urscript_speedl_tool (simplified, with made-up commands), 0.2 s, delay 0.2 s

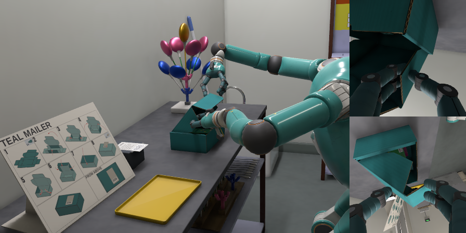R 144 402 1736, -20 71 -67, 85 -21 -48, 53, tips 0 -35 146, 12 34 147, -12 35 147. L 55 463 1516, -53 27 80, -79 18 -58, 0, tips 0 8 145, 12 -7 146, -12 -8 147. Base. Camera 593, -2 28 96, 100 6 0

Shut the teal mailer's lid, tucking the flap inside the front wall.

right: speedl(in_tool([-0.010, -0.001, -0.003, -0.09, 0.08, -0.04]), a=5)
right: rq_move(143)
right: set_thumb([0.000, 0.000, 0.000])
right: set_index([0.000, 0.000, 0.000])
right: set_middle([0.000, 0.000, 0.000])
left: speedl(in_tool([0.000, 0.000, 0.000, 0.00, 0.00, 0.00]), a=5)
left: rq_move(255)
left: set_thumb([0.000, 0.000, 0.000])
left: set_index([0.000, 0.000, 0.000])
left: set_middle([0.000, 0.000, 0.000])
set_base([0.000, 0.000, 0.00])
